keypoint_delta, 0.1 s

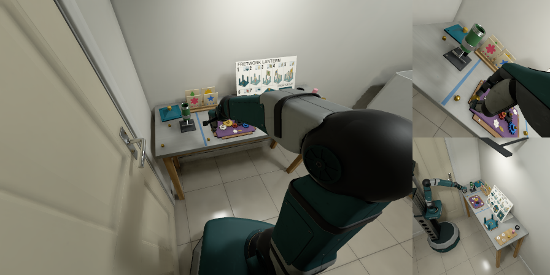R 34 506 500, 0 100 -1, -27 1 96, 4, tips 18 33 124, 16 59 125, 7 45 63. Base. Head 8 49. Camera 622, 0 75 66, 100 0 0

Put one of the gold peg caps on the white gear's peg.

R531505549498501506503500498t500510497i501490497m500500500 B500500500
